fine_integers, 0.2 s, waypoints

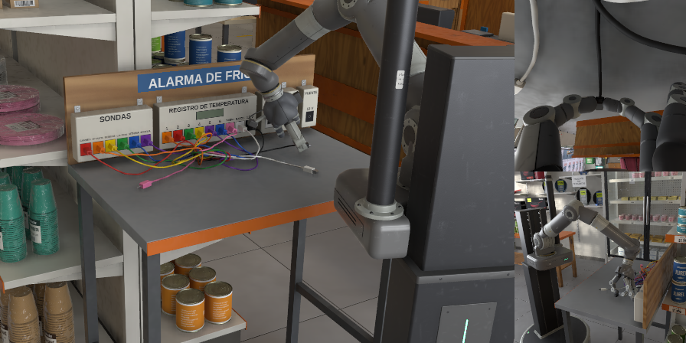R 672 107 29, 6 -50 -86, 100 1 6, 8, tips 0 -17 157, 30 118 163, 0 14 159, -30 127 155. Camera -1175 637 687, 91 -20 -36, -20 -98 4
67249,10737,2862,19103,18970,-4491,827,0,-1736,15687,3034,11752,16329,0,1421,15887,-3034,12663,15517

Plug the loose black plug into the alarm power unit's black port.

67598,7844,3851,18607,19270,-4344,0,0,369,14265,3034,12452,15729,0,-1831,13534,-3034,12667,15539
